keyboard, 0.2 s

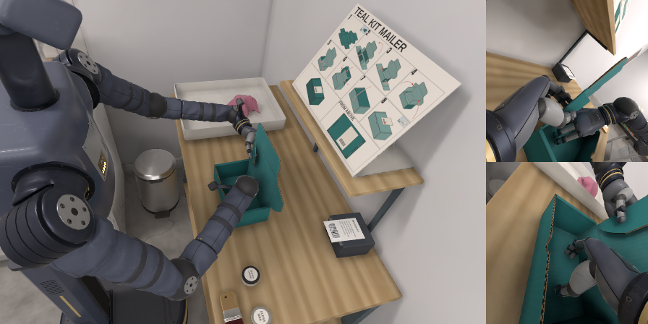R 75 903 666, 6 100 1, 7 -1 100, 69, tips 15 3 124, 24 88 125, 6 85 125, -10 41 60, -22 41 54. L 118 780 760, -10 18 -98, -99 0 10, 13, tips 15 -27 125, 21 -55 126, 4 -55 126, -13 -50 122, -27 -52 109. Base. Camera 920, 6 73 68, 100 -9 0

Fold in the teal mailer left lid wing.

R> d2 r14 w4 x6 thumb 0 -1 1 index 0 1 1 ring 0 -1 2 L> x2
